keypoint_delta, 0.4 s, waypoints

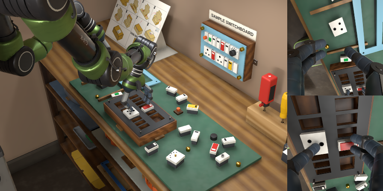R -72 916 1204, 11 99 8, 83 -13 55, 55, tips 0 -37 144, 12 36 147, -12 36 147. L -245 838 1435, 0 100 0, 98 0 21, 33, tips 0 26 146, 12 -24 147, -12 -25 147. Base. Camera 1006, -3 59 81, 100 6 0

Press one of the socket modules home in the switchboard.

R499513498497501498505498503t500500501i500500500m500500500 L500500500495500499504500501t500500500i500500500m500500500 B500500500
